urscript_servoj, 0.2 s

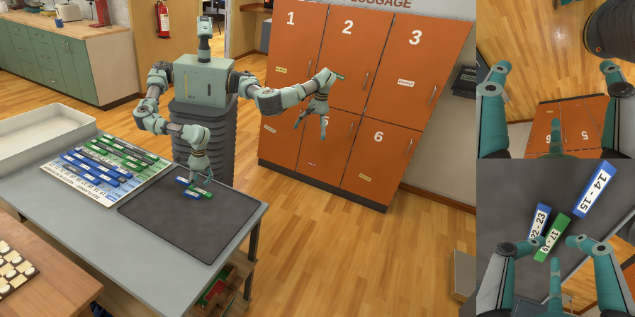R joints 77 -6 -86 74 -141 113 61, 478 118 63, 0 -1 -100, -95 32 -1, 38, tips 0 -27 147, 24 13 147, -24 13 147. L joints 99 22 72 115 33 125 87, 182 583 255, 0 0 -100, 0 -100 0, 142, tips 0 82 147, 71 -41 147, -71 -41 147. Torso joints 355. Base. Camera 1464 462 904, -81 -14 -56, -21 98 6
servoj([1.3440, -0.1029, -1.4962, 1.2921, -2.4695, 1.9667, 1.0658]) # right
rq_move(186) # right
set_thumb([0.000, -0.027, 0.147]) # right
set_index([0.024, 0.013, 0.147]) # right
set_middle([-0.024, 0.013, 0.147]) # right
servoj([1.7201, 0.3821, 1.2499, 1.9995, 0.5680, 2.1816, 1.5220]) # left
rq_move(0) # left
set_thumb([0.000, 0.082, 0.147]) # left
set_index([0.071, -0.041, 0.147]) # left
set_middle([-0.071, -0.041, 0.147]) # left
set_torso([0.355])
set_base([0.000, 0.000, 0.0000])

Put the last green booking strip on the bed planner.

servoj([1.3255, -0.2156, -1.5024, 1.0908, -2.4674, 1.9030, 1.0141]) # right
set_thumb([0.000, -0.028, 0.147]) # right
servoj([1.7235, 0.3796, 1.2469, 2.0015, 0.5642, 2.1811, 1.5216]) # left
set_base([0.000, 0.000, -0.0003])
